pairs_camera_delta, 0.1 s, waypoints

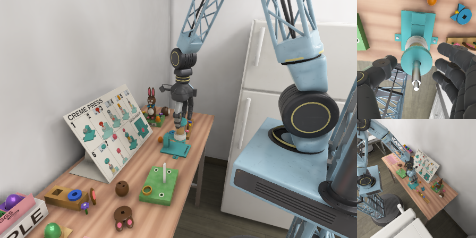R 11 0 956, -3 89 45, 26 -43 86, 70, tips 0 -48 176, 30 45 178, 0 45 178, -30 45 178. Base. Camera 603, 3 -89 -45

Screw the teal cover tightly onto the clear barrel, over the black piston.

position x=+0 y=+0 z=+1 rotation rx=+0.0 ry=+0.2 rz=+0.1 grip=-3 thumb thumb_x=+0 thumb_y=+2 thumb_z=+0 index index_x=+0 index_y=-2 index_z=+0 middle middle_x=+0 middle_y=-2 middle_z=+0 ring ring_x=+0 ring_y=-2 ring_z=+0 | base forward=+0 left=+0 turn_left=+0.0
